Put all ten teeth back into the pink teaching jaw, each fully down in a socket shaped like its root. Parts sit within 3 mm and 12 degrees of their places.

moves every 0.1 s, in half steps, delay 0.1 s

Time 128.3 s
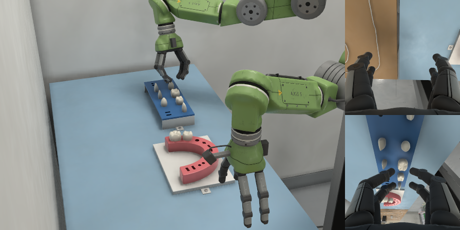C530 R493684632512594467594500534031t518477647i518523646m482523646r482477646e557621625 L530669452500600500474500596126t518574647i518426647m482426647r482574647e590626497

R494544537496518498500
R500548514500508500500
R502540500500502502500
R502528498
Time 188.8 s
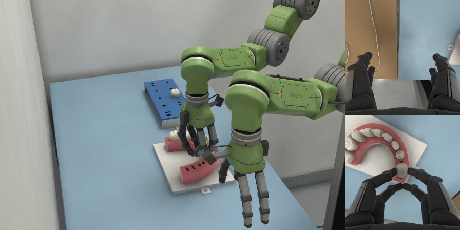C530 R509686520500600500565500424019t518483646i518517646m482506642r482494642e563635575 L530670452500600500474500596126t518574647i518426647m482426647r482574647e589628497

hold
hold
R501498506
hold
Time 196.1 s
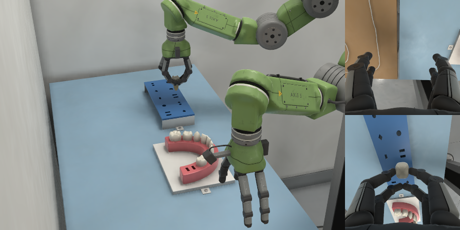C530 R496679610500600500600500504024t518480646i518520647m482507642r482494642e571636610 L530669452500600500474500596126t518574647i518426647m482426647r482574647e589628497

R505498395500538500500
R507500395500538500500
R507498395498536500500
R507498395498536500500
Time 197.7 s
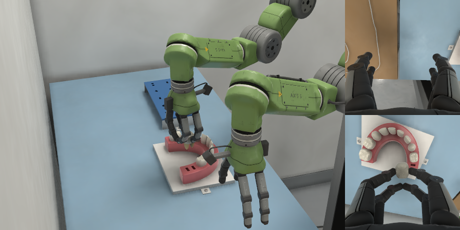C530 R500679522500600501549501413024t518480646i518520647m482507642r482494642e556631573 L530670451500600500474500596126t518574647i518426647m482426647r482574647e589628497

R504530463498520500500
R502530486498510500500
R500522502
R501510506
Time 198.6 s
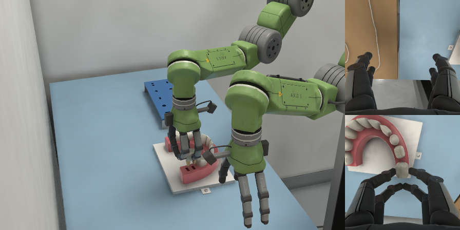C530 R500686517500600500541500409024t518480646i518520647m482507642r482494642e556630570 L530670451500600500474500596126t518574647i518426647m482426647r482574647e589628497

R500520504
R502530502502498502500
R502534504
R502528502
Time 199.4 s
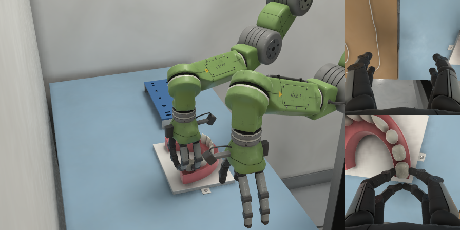C530 R500695517500600501542502409024t518480646i518520647m482507642r482494642e556630570 L530670451500600500474500596126t518574647i518426647m482426647r482574647e589628497

hold
hold
Ri500480492
R500498504
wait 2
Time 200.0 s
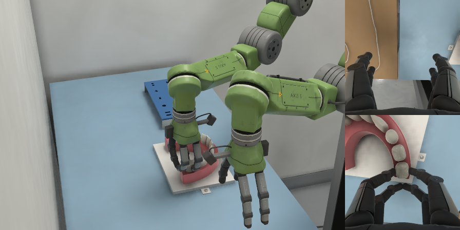C530 R500695517499600501542501409023t518480646i518520647m482507642r482494642e556631570 L530670451500600500474500596126t518574647i518426647m482426647r482574647e589628497

Rt500510497i500484494m500497499
R502496504t500504499i500494498m500499500r500501500
Rt500499500i500501500m500501500r500499500
Ri500501500m500501500
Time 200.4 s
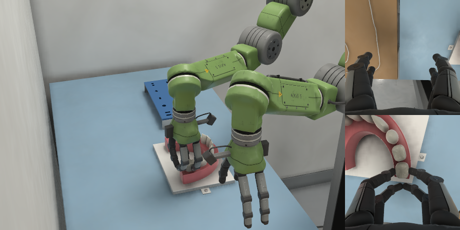C530 R500695517499600501542501409026t518479647i518521647m482507642r482493642e556631570 L530670451500600500474500596126t518574647i518426647m482426647r482574647e589628497

Rt500498500i500501500m500502500r500498500
Rt500498500i500502500m500502500r500497500
R502496502i500501500r500498500
R502480502t500494500i500506500m500511502r500489502
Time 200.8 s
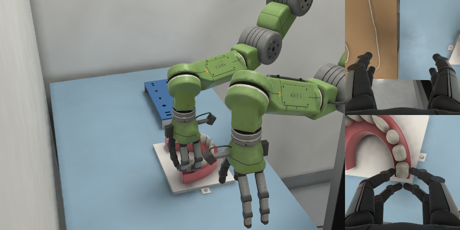C530 R500695517499600501542502409030t518477647i518523647m482509642r482491642e556631570 L530670451500600500474500596126t518574647i518426647m482426647r482574647e589628497

R502458502t500488500i500511500m500520504r500480504
R508432503t500484500i500515500m500525504r500475504
R519416504t500482500i500517500m500525503r500474503
R545426507t500482500i500518500m500523501r500477501
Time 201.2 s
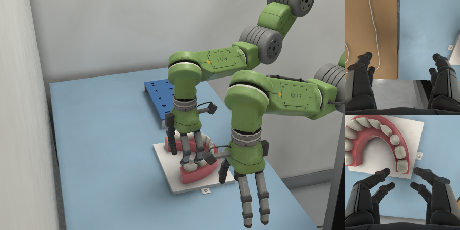C530 R501682517499600501542501409061t518460647i518537647m482534647r482466647e557630570 L530670451500600500474500596126t518574647i518426647m482426647r482574647e589628497

R576448512t500482500i500519499m500522500r500478500
R600470515500500498500t500487499i500515499m500517499r500483499
R610482516
R612490516t500498500m500505500
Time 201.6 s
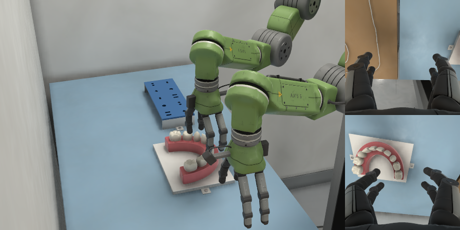C530 R520674519499600500542500409098t518442646i518556647m482556646r482444647e568636576 L530670451500600500474500596126t518574647i518426647m482426647r482574647e589628497

R610492516r500498500
R600494515
R586494513500500498500
R563496509
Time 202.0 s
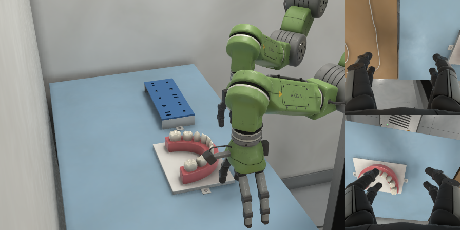C530 R541672522499600500541500409100t518442647i518558646m482558647r482442646e580638583 L530670451500600500474500596126t518574647i518426647m482426647r482574647e589628497

R541498508
R521500506
hold
hold
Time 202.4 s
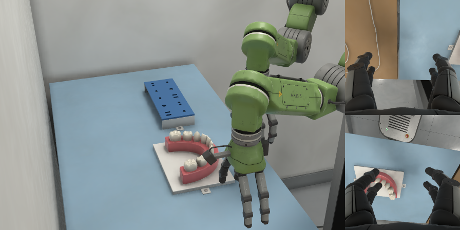C530 R546672523499600500541500409100t518442647i518558646m482558647r482442646e583638585 L530670451500600500474500596126t518574647i518426647m482426647r482574647e589628496

hold
hold
hold
hold
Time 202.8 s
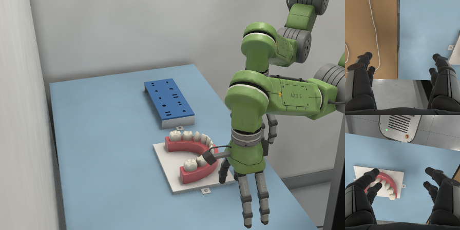C530 R546672523500600500541500409100t518442647i518558646m482558647r482442646e582638585 L530670451500600500474500596126t518574647i518426647m482426647r482574647e589628497

hold
hold
hold
hold
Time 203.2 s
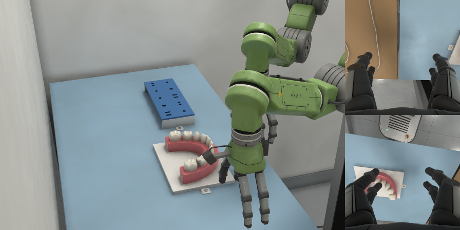C530 R546672523500600500541500409100t518442647i518558646m482558647r482442646e582638585 L530670451500600500474500596126t518574647i518426647m482426647r482574647e589628497

hold
hold
hold
hold
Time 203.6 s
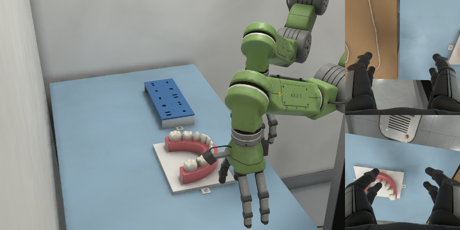C530 R546672523500600500541500409100t518442647i518558646m482558647r482442646e582638585 L530670451500600500474500596126t518574647i518426647m482426647r482574647e589628497

done
